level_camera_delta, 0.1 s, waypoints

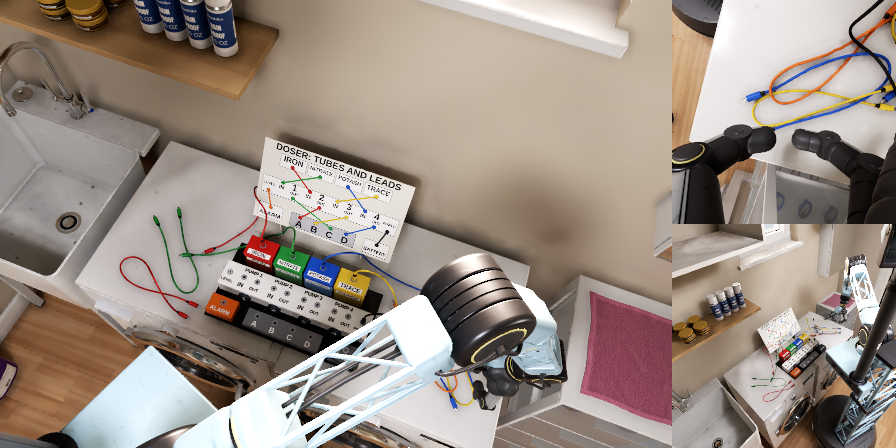R 412 1288 274, -21 97 8, 7 -7 100, 15, tips 0 -20 158, 30 124 157, 0 18 160, -30 125 157. Base. Camera 1401, 4 88 48, 100 -5 0

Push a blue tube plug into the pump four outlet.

R508523494499543490499t500500500i500499501m500500499r500501499 B500500500
